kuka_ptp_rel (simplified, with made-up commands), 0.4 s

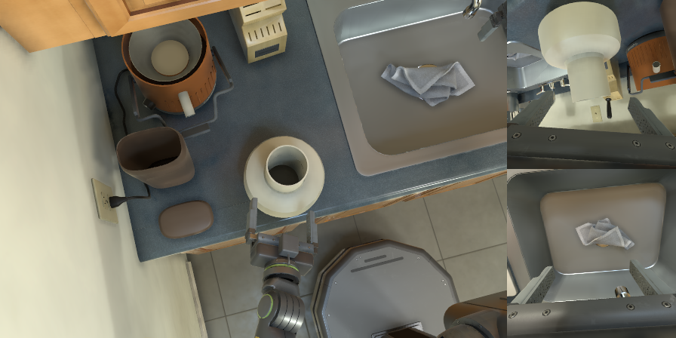R joints 48 11 67 13 -114 8, 641 -233 1099, 0 0 -100, 0 100 0, 110. L joints -37 60 135 17 -23 17, 374 349 1126, 84 -26 -47, 41 87 27, 110. Torso joints 916. Camera 291 427 2151, 17 -4 -98, -24 -97 0

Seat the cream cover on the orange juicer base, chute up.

R: PTP_REL {A1 0.09, A2 -0.04, A3 -0.25, A4 -0.06, A5 0.12, A6 -0.01}
L: PTP_REL {A1 5.05, A2 -23.59, A3 -3.65, A4 0.93, A5 -4.95, A6 -8.00}
